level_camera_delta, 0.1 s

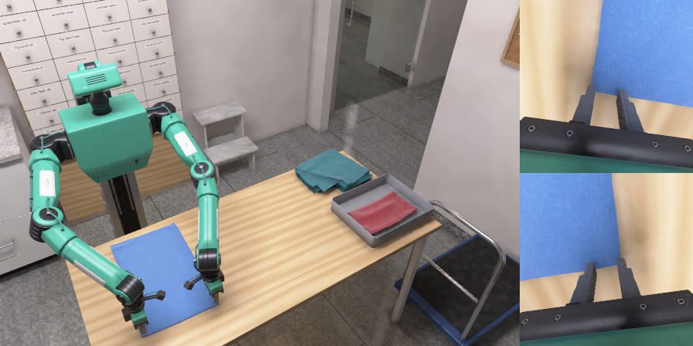R -432 1330 820, 0 100 -1, 46 -1 -89, 29. L -189 1332 946, 0 100 1, -48 -1 88, 30. Base. Camera 1369, -1 62 79, 100 1 0

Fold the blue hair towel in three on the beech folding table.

R500513500 L500512499500500500500 B500500500
